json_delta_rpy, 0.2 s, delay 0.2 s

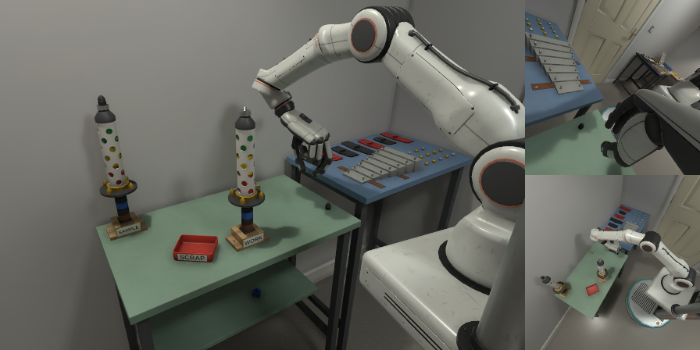R 645 33 888, -1 -2 -100, -75 -66 2, 27, tips 22 42 177, 33 91 178, 9 91 178, -14 57 94, -31 55 84. Base. Camera -230 553 1330, 84 -34 -42, -38 -93 0

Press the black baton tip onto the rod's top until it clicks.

{"arm": {"position": {"x": 3.6, "y": -22.7, "z": -36.6}, "rotation": {"roll": 0.0, "pitch": 0.1, "yaw": -6.8}}}
